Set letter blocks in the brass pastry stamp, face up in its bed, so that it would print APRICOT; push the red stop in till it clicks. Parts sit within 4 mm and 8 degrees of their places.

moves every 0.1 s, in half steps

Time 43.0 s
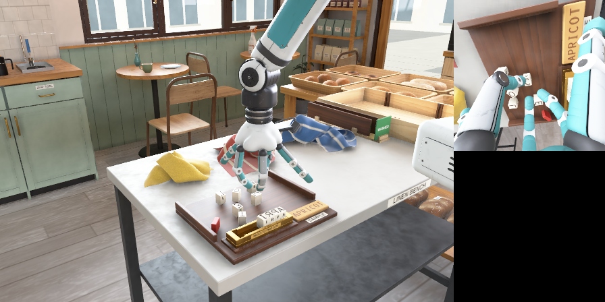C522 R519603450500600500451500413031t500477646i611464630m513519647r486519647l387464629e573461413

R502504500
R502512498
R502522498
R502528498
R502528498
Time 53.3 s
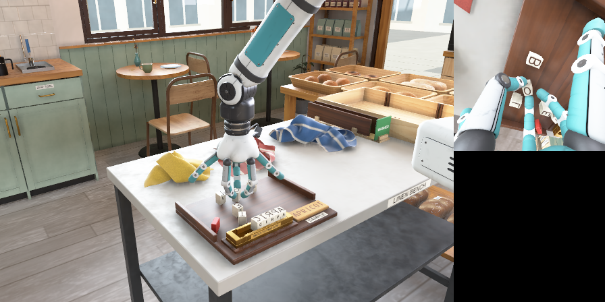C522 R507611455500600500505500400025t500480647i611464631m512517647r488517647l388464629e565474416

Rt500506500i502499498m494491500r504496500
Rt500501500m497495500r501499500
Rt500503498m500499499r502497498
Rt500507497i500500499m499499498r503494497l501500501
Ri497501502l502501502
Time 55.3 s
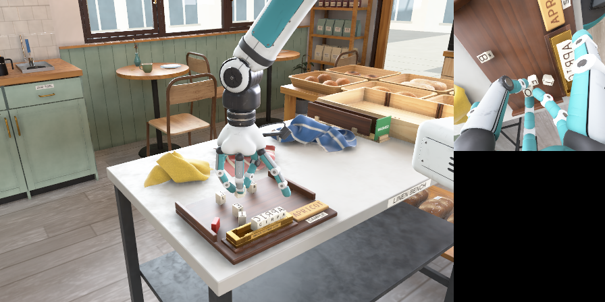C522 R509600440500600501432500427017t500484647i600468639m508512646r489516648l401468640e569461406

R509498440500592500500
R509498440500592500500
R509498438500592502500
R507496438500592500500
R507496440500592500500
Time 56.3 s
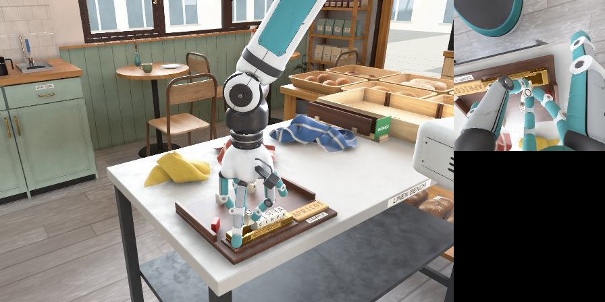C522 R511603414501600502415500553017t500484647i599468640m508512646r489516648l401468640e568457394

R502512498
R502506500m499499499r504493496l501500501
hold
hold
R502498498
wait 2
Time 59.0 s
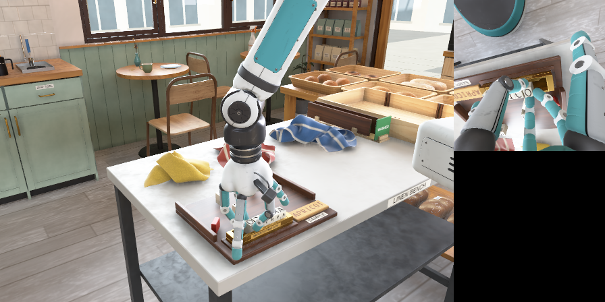C522 R512609415505600504417502555017t500484647i599468640m509512646r490516647l402468641e564461394

Rt500502499r502497498
R502496498t500501500i500501500m499500499r500499500l500500501
Rt500499500i500501500m500500499r499500500
Rr499501500l501500501
Rt500499500m501501500
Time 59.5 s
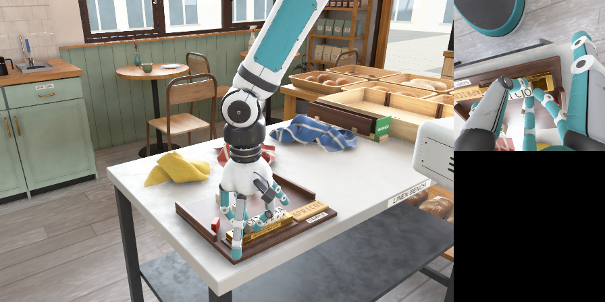C522 R512608415505600504417502555019t500482648i599469640m509512646r489517648l401468640e564461394

Rt500499500m501502500l500500499
Rt500496499m503504500r498503499l500500499
Rm502503500
R504494500i504498497r499502500l495498497
R504482500i509496494m501502501r500499500l491497494
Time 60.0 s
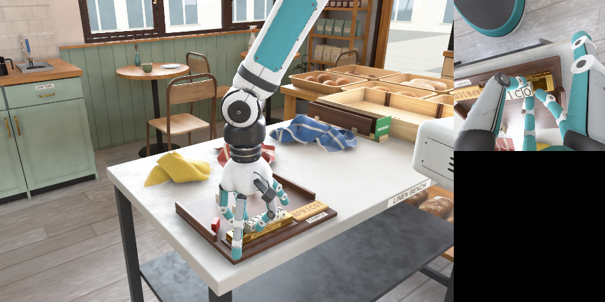C522 R512608415505600504417502555026t500479647i599469640m511515646r487519647l402468640e564461394

R502474500500498500500i510496493m501502501l490497492
R500472504500492500500i508497493l491497493
R500478514498482502500t500499500i505498495m502502500l493498494
R496486528496464504500
R493494540494446504500i502499498m501501500
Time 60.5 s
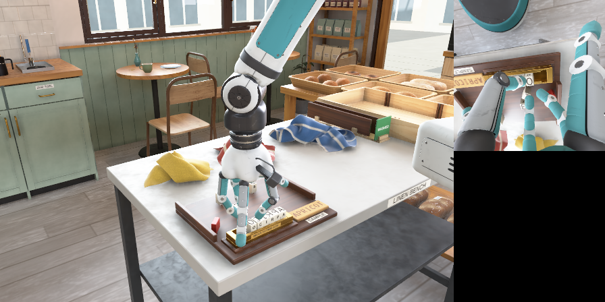C522 R511603418503600503410501543028t500477646i608465633m513518646r487518647l389464631e567458395

R491498550494436502500l497499497
R491498546496440502500l497499497
R495498534496456502500i504499496l496499496
R498498518498474502500
R500498506
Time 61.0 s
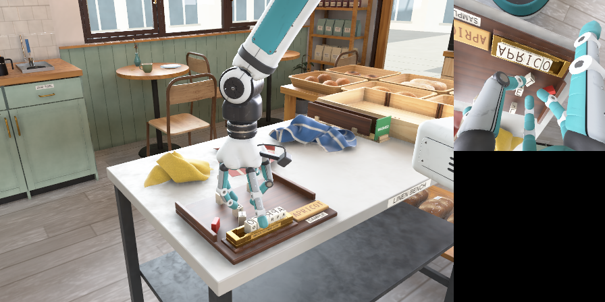C522 R509603428501600500400501501029t500477646i608465633m513518646r487518647l390464632e567460401

Ri502499498l498499498
R502496500500500500500i505499496
hold
Ri504499496l497499497
Ri503499497
Ri503499497
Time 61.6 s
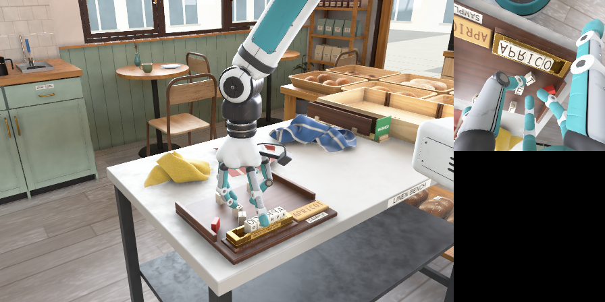C522 R509602429500600500400500498029t500477646i610464632m513518646r487518647l389464631e567460402

hold
R502502498
R502508498
R502514498
R502522500
R502528500500500502500
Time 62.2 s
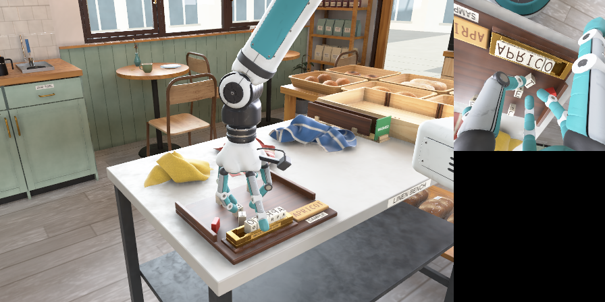C522 R509605428500600500400500498029t500477646i612464630m513518646r487518647l389464631e566463402

R504530498
R504522498t500503500i501499499m499498500r502497500
R504514498t500506500m497495500r503495500
R502504500t500509500m495493500
R502500500t500505500i501500499m497496500r504495499
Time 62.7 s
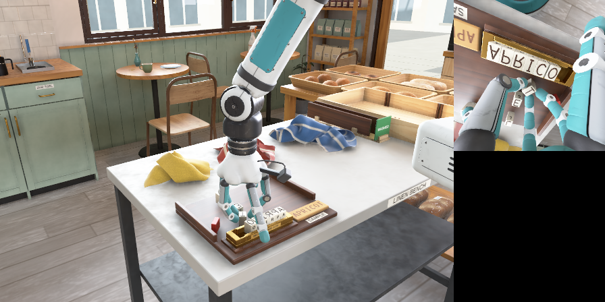C522 R509611428500600500400500498022t500481647i612463630m512516647r489515647l389464631e564466403

Rt500505500m497496500r503495500
Rt500502498m499498498r502497498l498500498
Rt500504497i498501502m498496497r502496497l501500501
Ri497501503l503501503
Rt500506497i496501504r502496498l504501503
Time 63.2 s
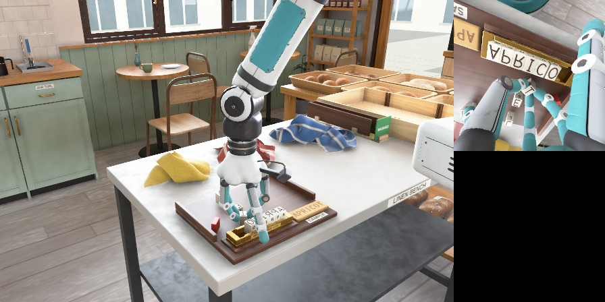C522 R509612428500600500400500498015t500484646i610464632m509513646r491513646l391464632e564466403

Rt500506498i496501503m498497499l504501503
hold
R502490498i499500501m498496499l505502503
R502476498
R502460498l505502504
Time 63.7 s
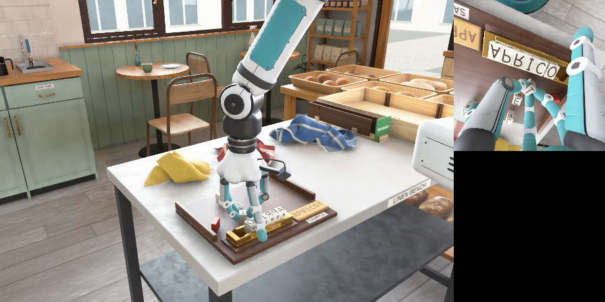C522 R509610428500600500400500498015t500485647i604466637m509513647r491513647l398467637e564465403

R502452498
R498456498
R490468498
R482480498
R480492496m499495498r501495498l499500499
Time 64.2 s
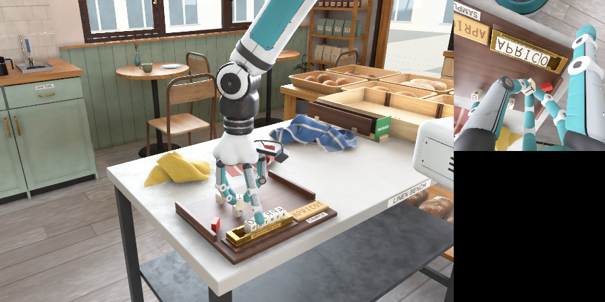C522 R507601428500600500400499498015t500485647i605466636m509513647r491513647l400468640e567460401

R484500496
R490506496
R498510498l501500501
R500508498
R502506498
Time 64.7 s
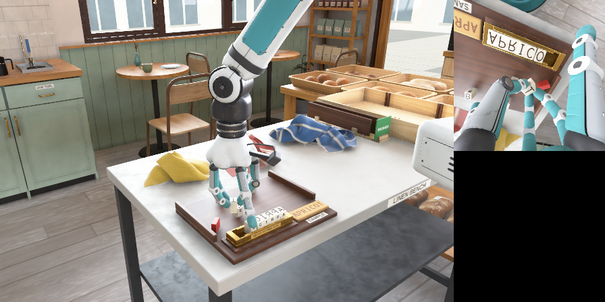C522 R503602428500600500400500498015t500484647i605466636m509513647r491513647l400468640e565463401

Rl499500499
hold
hold
Rt500506497l501500500
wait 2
R502506500
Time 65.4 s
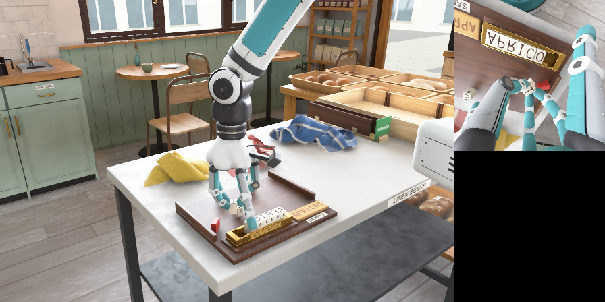C522 R503603428500600500400500498015t500484647i605466636m509513647r491513647l401468640e565463401

R502516500
R502524498
R502526498
R502522498
R502516500
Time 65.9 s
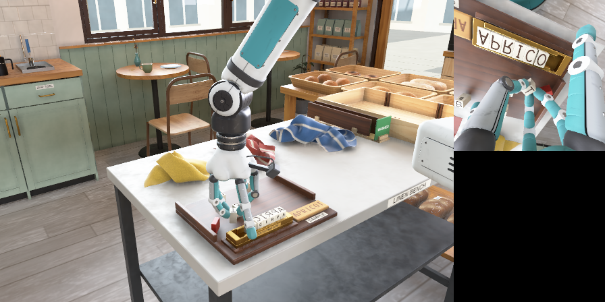C522 R503609428500600500400500498015t500484647i605466636m509513647r491513647l401468640e563467402

R502512500
R502510498m500495498r500496499l501500501
R502504498
hold
hold
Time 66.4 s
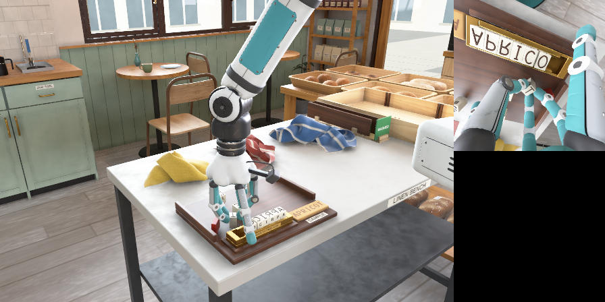C522 R503611428500600500400500498015t500484647i605466636m510512647r491513647l402468640e562468402

R504496500t500503498m500498499r500498499
Rt500501500m499500500r500500499
Rt500499500m500501500r500501500
R502496498m501501500r499501500l499500500
Rt500499499r499501500
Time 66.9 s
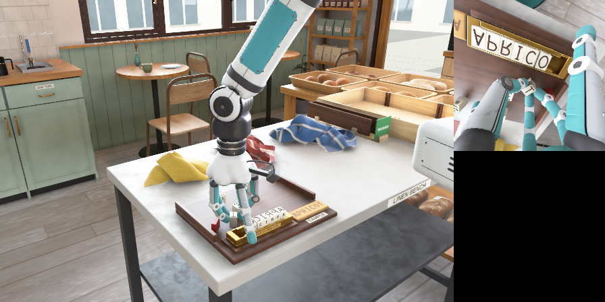C522 R503611428500600500400500498018t500483647i605466636m510514647r490514647l401468640e562468402

Rt500499500m502501500
Rt500495500m503504500r497504500l500500499
Rt500496500i504499497l495498496
R502486500i505499496r498503500l490497492
R502470500r499501500l489496491
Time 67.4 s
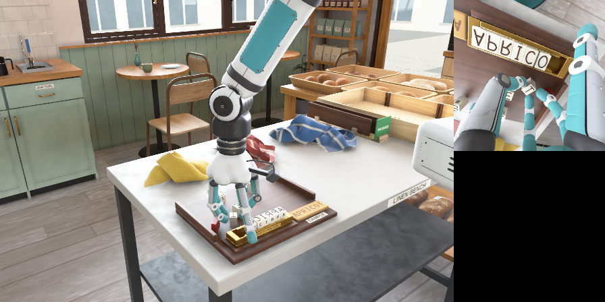C522 R503610428500600500400500498027t500479647i607465635m513517647r488517647l397466637e562467402

R502460500500496500500i504499496l491497493
R504460498500490500500i504499496
R504470498500476500500t500498500m501501500r499501500l497499497
R504486498500456500500
R502494500500434500500
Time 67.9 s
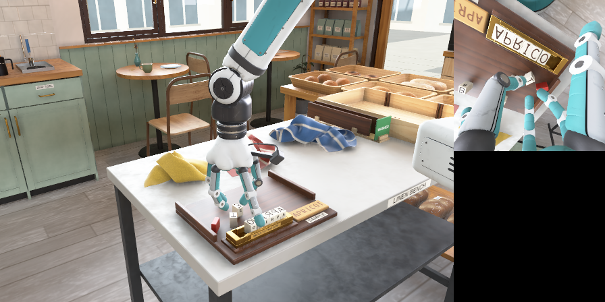C522 R504603428500600500402500479029t500477647i609465633m513518647r487518647l388464630e565463401

R504498500500420500500
R504498500500412500500
R506498498500408500500
R506498498502408500500
R504498498502408500500
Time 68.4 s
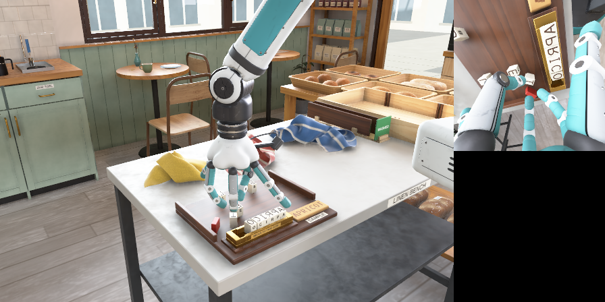C522 R504603428500600500447500415030t500476647i609465633m514519647r487518647l388463629e565462401

R504498498500408500500
R504498500500408500500
R506498500500414500500
R504498500500424500500
R504498500500444500500
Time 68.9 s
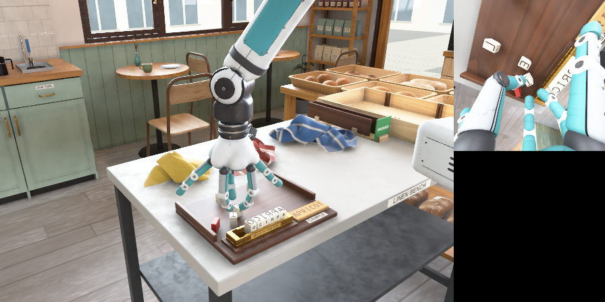C522 R505603428500600500524500403030t500476647i609465633m514519647r487518647l388463629e565462401

R504498498500464500500
R504496498500482502500
hold
R502498500500500500500
hold
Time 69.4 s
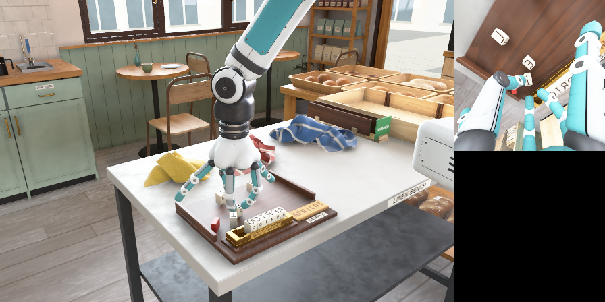C522 R505602428500600500541500409030t500476647i609465633m514519647r487518647l388463629e566462401

hold
hold
R504504498500498500500
R504512498
R504522498
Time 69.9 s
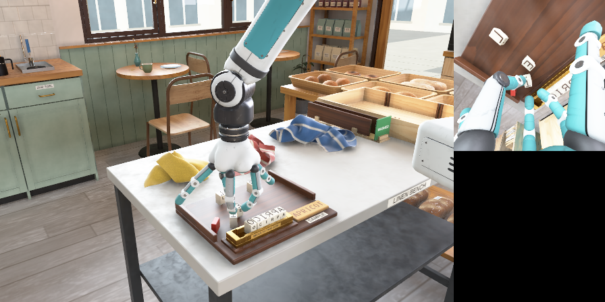C522 R505605428500600500541500409030t500476647i609465633m514519647r487518647l388463629e565463401

R502528498
R502528500
R502526500t500503500i504498496m498498500r502498500
R502516500500498502500t500506500m496495500r504495500
R504508498t500509500m494492500r504494500
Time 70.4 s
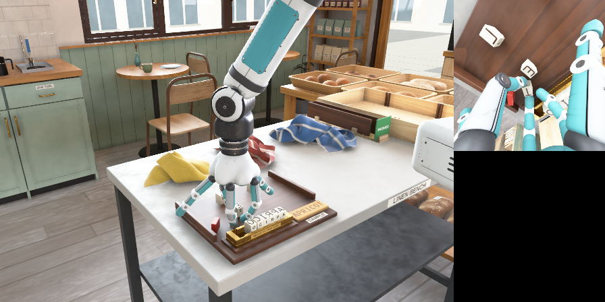C522 R505611428500600500542500409023t500480647i610464632m512516647r489516647l388463629e562468403

Rt500506499m496495499r504495499
Rt500501499m496495499r501499499
Rt500504497i502500498m498498498r503495497l501500501
Rt500506497i499500501m498498498r503494497l503501503
Rt500505498i498501502m499499499l505502504
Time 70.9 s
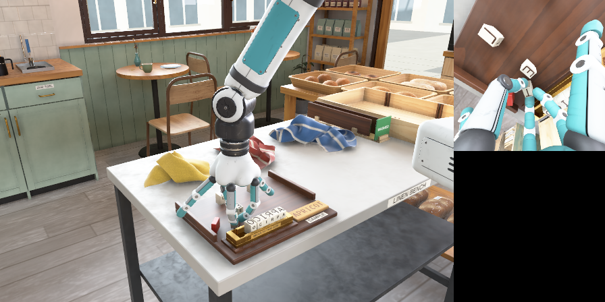C522 R505612428500600500542500409017t500483647i609465633m508511646r490515647l389464631e562468403

Ri498501502r502495498l505502505
Rl505502504
Rl505501504
R502494498
R502480498i499500501l504501503
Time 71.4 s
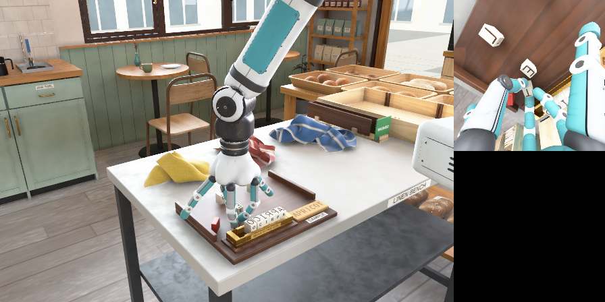C522 R505611428500600500542500409017t500483647i607465634m508511646r489515648l396466636e562467403

R502464500500502500500
R504454500
R504454498500508500500
R504464494500524500500
R504476488500542500500
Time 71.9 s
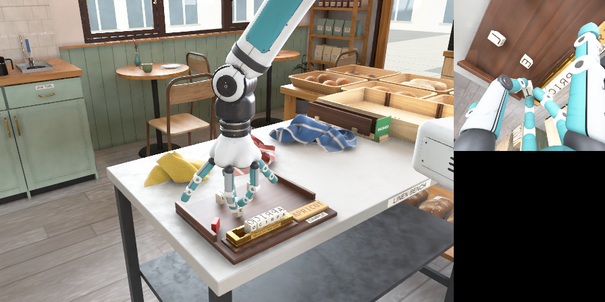C522 R505601427500600500530500405017t500483647i607465635m508511646r489515648l398467638e566461401

R504488484500564500500
R504496482500582500500r503494497
R506498480500590500500m499499499l501501501
R508498478500594502500i499500501r503493497l502501501
R508498476500596502500t500505498
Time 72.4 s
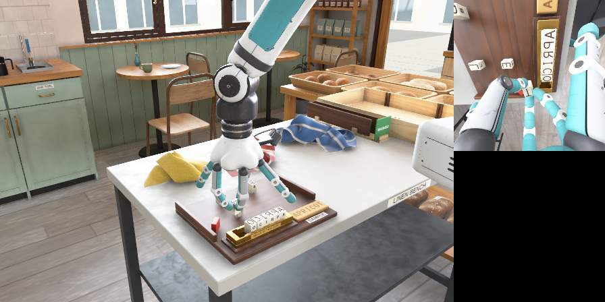C522 R506600423499600500462500407017t500483647i607465635m508511646r490515647l399467639e567459398

R506498478500598500500i498501501l502501501
R506498478500598500500
R506498478500598500500
R506498478500596500500
R508498478502596500500
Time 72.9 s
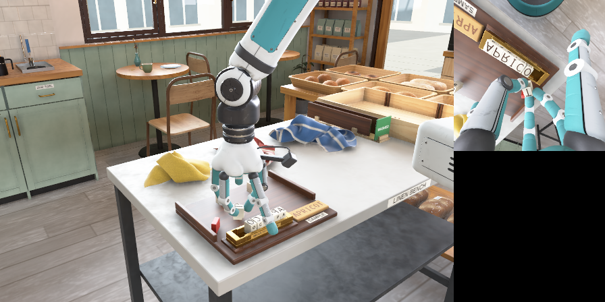C522 R507600416500600501402500481017t500483647i600468640m508511646r489515648l401468640e567458395

R508498478502596500500
R506498480500592500500
R504498482500578500500
R504502486500560500500
R504508492500538500500
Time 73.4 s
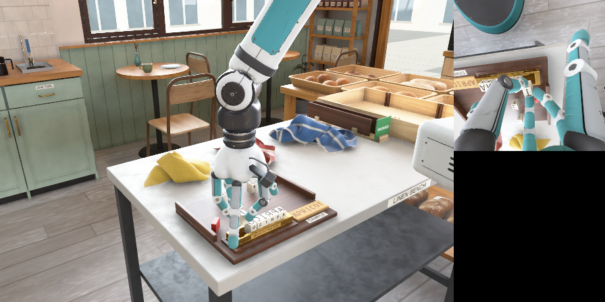C522 R508601412501600502413500549017t500483647i600468640m508511646r489515648l401468640e567457392

R504514496500518500500
R504514498500506500500
R504512498
R502506500500500502500
Rm499500499r503493496l501500501
